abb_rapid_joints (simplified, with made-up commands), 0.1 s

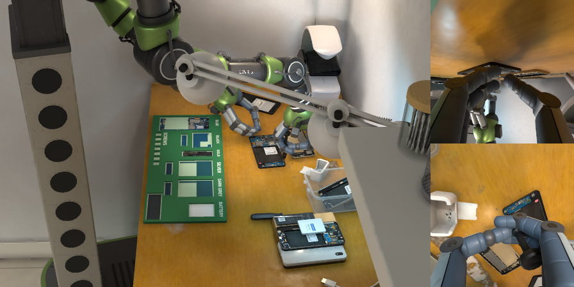R joints -15 1 73 -25 -55 -124, 453 -141 45, -16 10 -98, -85 49 19, 0, tips 0 4 125, 12 -1 128, -12 4 128. L joints -32 -12 59 -131 -27 26, 406 12 27, 48 -67 -57, 84 54 7, 4, tips 0 11 146, 12 -10 147, -12 -10 147. Torso joints 792. Base. Camera -116 -1398 1054, 23 78 -58, 96 -28 0
T_ROB_R: MoveAbsJ [-14.8,0.6,73.3,-24.5,-54.7,-124.1], v10, fine, tool0;
T_ROB_R: g_MoveTo 0.0;
T_ROB_R: Set_thumb [0.0,3.8,124.8];
T_ROB_R: Set_index [11.5,-0.9,128.4];
T_ROB_R: Set_middle [-11.5,3.7,127.6];
T_ROB_L: MoveAbsJ [-31.7,-11.7,59.0,-131.1,-26.6,25.9], v10, fine, tool0;
T_ROB_L: g_MoveTo 4.0;
T_ROB_L: Set_thumb [0.0,10.9,145.7];
T_ROB_L: Set_index [11.5,-10.0,146.6];
T_ROB_L: Set_middle [-11.5,-10.3,146.5];
Set_torso [791.7];
Set_base [0.0,0.0,0.0];

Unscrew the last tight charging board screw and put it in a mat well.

T_ROB_R: MoveAbsJ [-13.6,-0.5,74.4,-9.3,-44.9,-160.2], v800, fine, tool0;
T_ROB_R: Set_thumb [0.0,18.2,111.9];
T_ROB_R: Set_index [11.5,-15.3,118.6];
T_ROB_R: Set_middle [-11.5,-7.1,120.6];
T_ROB_L: MoveAbsJ [-31.8,-11.6,58.6,-131.1,-26.8,25.9], v20, fine, tool0;
T_ROB_L: g_MoveTo 5.2;
T_ROB_L: Set_thumb [0.0,11.7,146.2];
T_ROB_L: Set_index [11.5,-12.5,147.8];
T_ROB_L: Set_middle [-11.5,-10.4,146.5];
Set_base [-0.1,0.0,0.0];
